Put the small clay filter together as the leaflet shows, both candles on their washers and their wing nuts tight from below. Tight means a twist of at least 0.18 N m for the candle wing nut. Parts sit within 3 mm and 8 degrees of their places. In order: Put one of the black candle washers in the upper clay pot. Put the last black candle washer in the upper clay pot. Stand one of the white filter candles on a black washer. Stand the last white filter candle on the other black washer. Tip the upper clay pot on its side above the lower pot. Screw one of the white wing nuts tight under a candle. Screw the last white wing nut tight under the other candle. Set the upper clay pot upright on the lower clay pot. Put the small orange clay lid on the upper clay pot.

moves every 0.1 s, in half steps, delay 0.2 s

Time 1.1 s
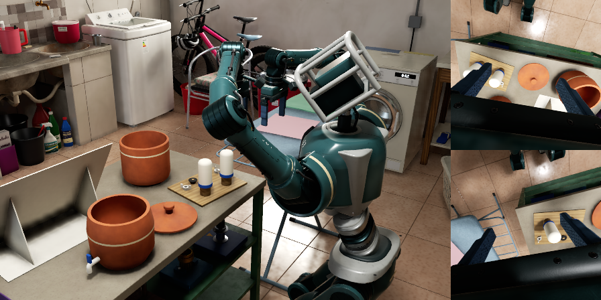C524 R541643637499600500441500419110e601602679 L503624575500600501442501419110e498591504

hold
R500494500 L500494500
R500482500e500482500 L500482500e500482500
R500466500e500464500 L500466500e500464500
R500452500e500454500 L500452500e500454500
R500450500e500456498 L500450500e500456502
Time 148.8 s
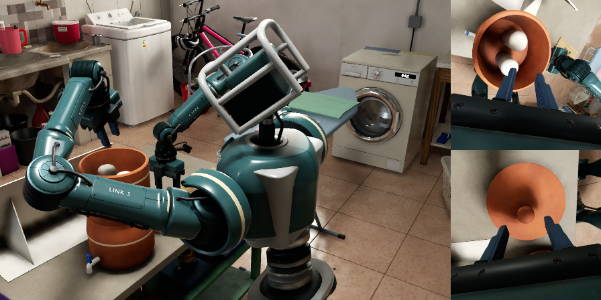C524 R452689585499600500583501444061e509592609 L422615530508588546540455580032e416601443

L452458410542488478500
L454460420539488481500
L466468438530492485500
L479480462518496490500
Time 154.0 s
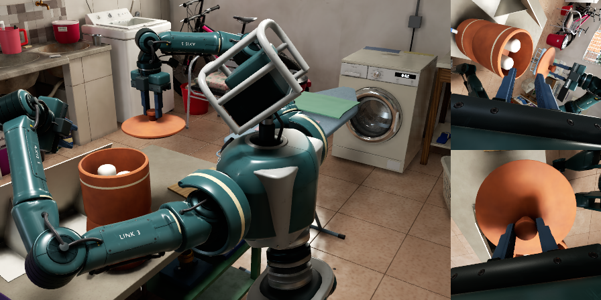C524 R443614570501600500583500444035e513573592 L408603503515558580519419556032e427619410

R444498404
R444500402
R443502400
R447506409
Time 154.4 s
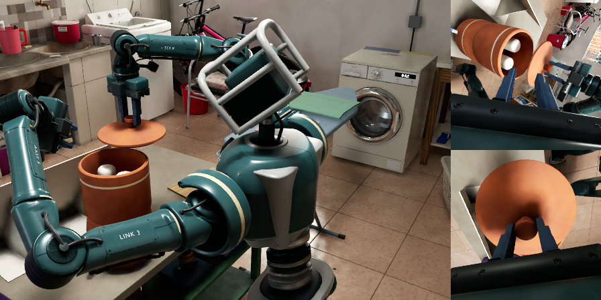C524 R432613552501600500583500444035e502574580 L408603503515559580519419556032e427619410

R466524440
R485538477
R498526500
hold
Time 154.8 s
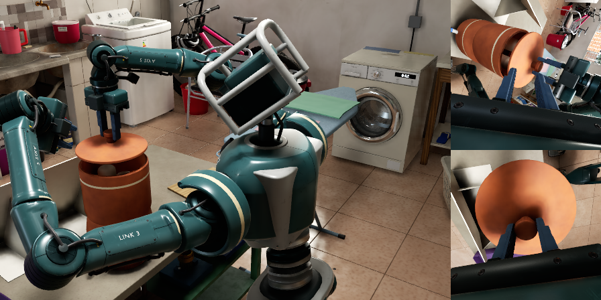C524 R423619535501600501583500444035e490580563 L408603503515558580518419556032e427619410

R502498500
hold
hold
R500500502
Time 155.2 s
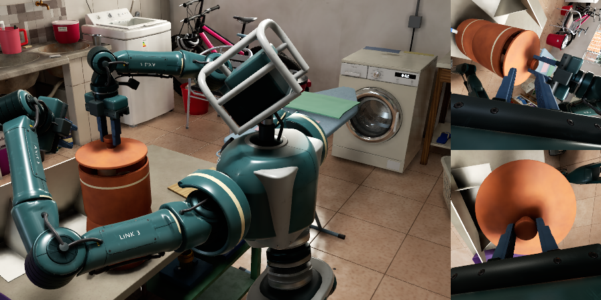C524 R423620535500600500583500444035e490580564 L408603503515558580518419556032e427619410

R500504502
R500508502
R501508504
R500506502
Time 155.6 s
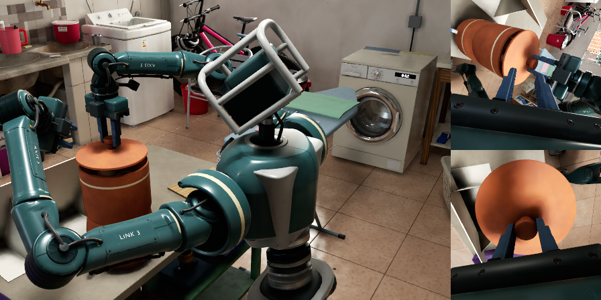C524 R423621536500600500583500444035e490580564 L408603503515558580518419556032e427619410

R502506502
R502508500
R500508500
R500506500
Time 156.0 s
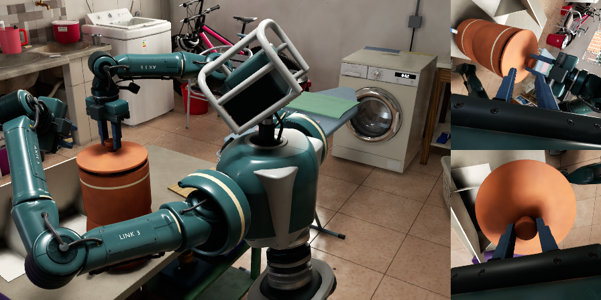C524 R423624536500600500583500444035e491581566 L408603503515558580518419556032e427619410

R500506500
R502506500
R502508502
R500508502
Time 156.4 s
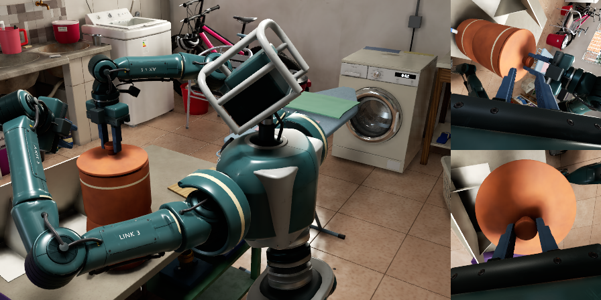C524 R423626536500600500583500444035e490581566 L408603503515558580518419556032e427619410

R500496500
hold
hold
hold
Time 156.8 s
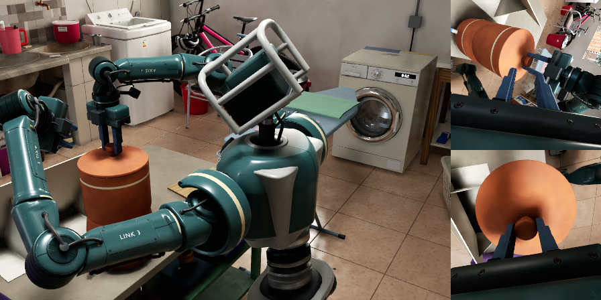C524 R423626536501600500583500444035e490581567 L408603503515558580519419556032e427619410

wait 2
R500500500 L499500478
R500504502500500500525 L499500451
L497498421
R500500500 L495498405
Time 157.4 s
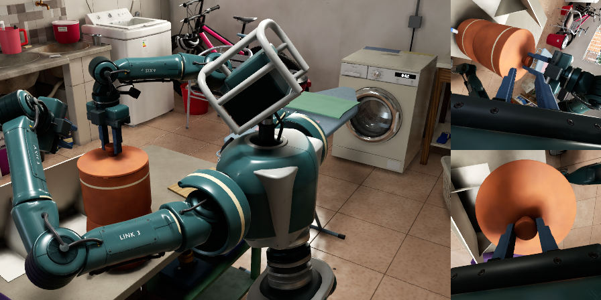C524 R423626536501600500583499444035e490581567 L408603500515558580519419556032e429620408

R500484500 L495500411
R502464500 L498500437
R511442504 L499500467
R526432509
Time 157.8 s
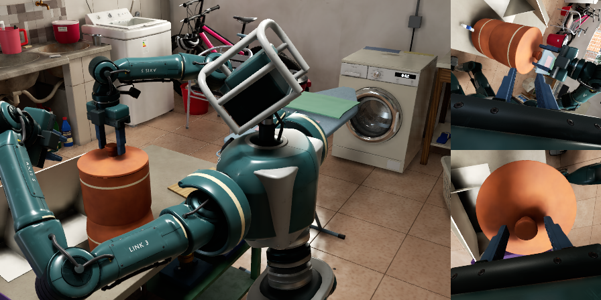C524 R423624536500600500583500444060e491580566 L407603482515558580518419556032e436624401

R560450522 L500500500
R591478533
R609494540
R609502540
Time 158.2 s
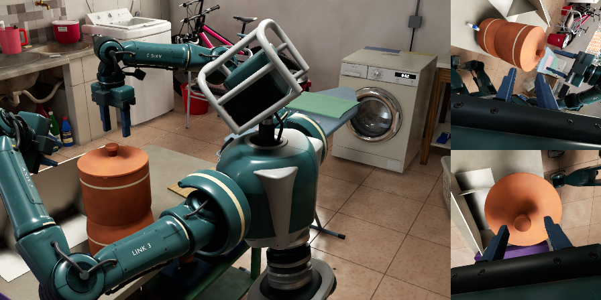C524 R432613540500600501583500444060e500573573 L407603480515558580518419556032e436624400

R586506530
R562506521
R533504511
hold
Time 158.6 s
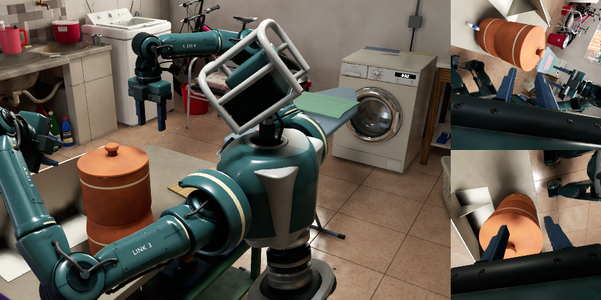C524 R452614547499600501583501444060e516567587 L407603480515559580519419556032e436624400

R500500500500500498500
hold
hold
hold
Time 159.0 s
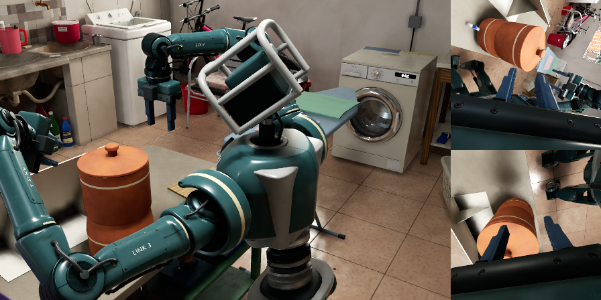C524 R455614548500600501583500444060e517567588 L407603480515559580518419556032e436624400

hold
hold
hold
hold
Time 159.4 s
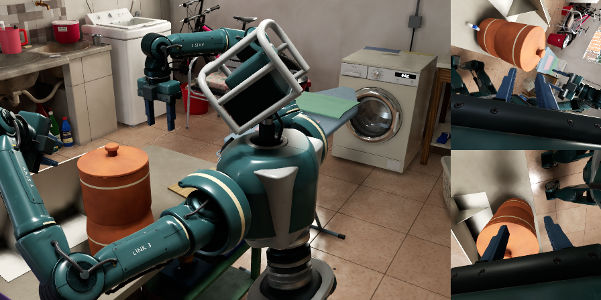C524 R455614548500600500583500444060e517567588 L407603480515559580519419556032e436624400

hold
hold
hold
hold
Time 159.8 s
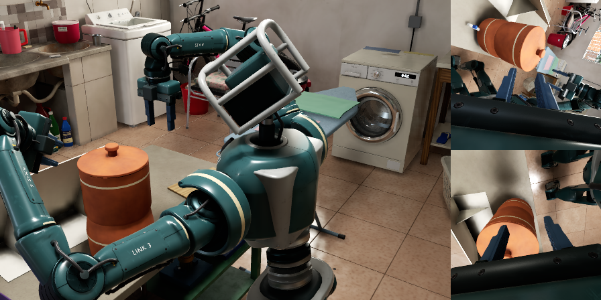C524 R455614548500600500583500444060e517567588 L407603480515559580519419556032e436624400

done
